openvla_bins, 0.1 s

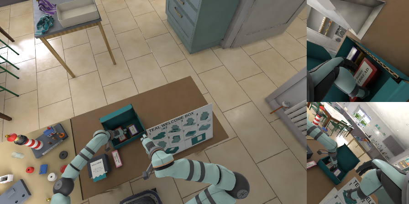R -28 209 733, -3 34 94, -50 -82 28, 52, tips 13 7 104, 17 72 105, 3 72 105. L -230 230 1096, -6 28 96, -88 43 -19, 50, tips 13 -8 104, 18 -71 105, 3 -71 106. Base. Camera 1878, -4 -45 -89

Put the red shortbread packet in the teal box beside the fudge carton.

128 128 128 128 128 128 165 128 128 128 128 128 128 128 128 128 128 128 128 128 128 128 112 128 128 128 128 128 128 128 128 128 128 128 128
